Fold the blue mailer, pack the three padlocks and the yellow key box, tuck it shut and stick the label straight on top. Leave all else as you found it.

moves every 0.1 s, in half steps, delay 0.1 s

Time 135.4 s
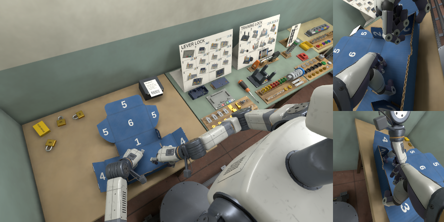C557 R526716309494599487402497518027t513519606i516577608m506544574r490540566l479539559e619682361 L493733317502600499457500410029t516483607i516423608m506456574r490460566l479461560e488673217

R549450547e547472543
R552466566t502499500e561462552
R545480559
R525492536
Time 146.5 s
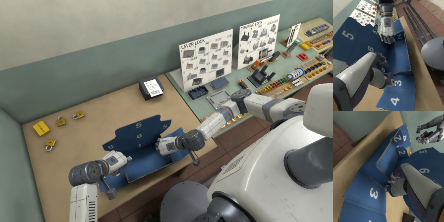C557 R526723335488589544409507460000t515539624i519551626m504551625r487551621l471549609e616669377 L477703302500600500433500426000t522455606i521430612m505455584r491462560l479462555e475653207

Lt502484496i501504502m500496508
Lt499491500i500501502m500495507
Lt497497505i500498503m500494507
Lt496500507m500494507
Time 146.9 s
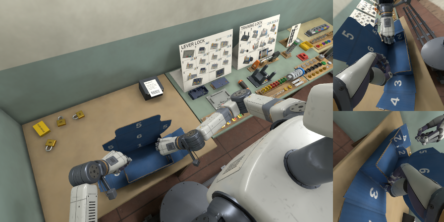C557 R526723335488589544409507460000t515539624i519551626m504551625r487551621l471549609e616669377 L477703302500600500433500426000t522444606i521431615m505449593r491462559l479462554e475653207

Lt497502508i500498503m500493507
Rt507525489l498499500 Lt498503507i500497502m500493507
Lt499503506i500497503m500492506
Lt499502504i500497502m500492506
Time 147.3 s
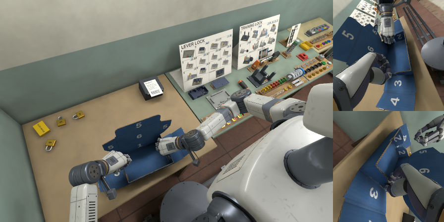C557 R526723335488589544409507460000t515539624i519551626m504551625r487551621l470549610e616669377 L477703302500600500433500426000t519447615i521428618m505440602r491462559l479462554e475653207

Rl502499499 Lt499502503i500497502m500491506
Lt499503503i500496502m499491505
Lt499504503m499490505
Lt499504503i500497502m500490504
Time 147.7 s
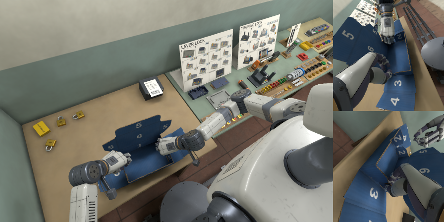C557 R526723335488589544409507460000t515539624i519551626m504551625r487551621l472549609e616669377 L477703302500600500433500426011t517451620i521423621m504426610r491462559l479462554e475653207

Li499497502m500492504
Rl499500500 Li500497501m500495503
Li500496502m500497503
Li500496501m500497503
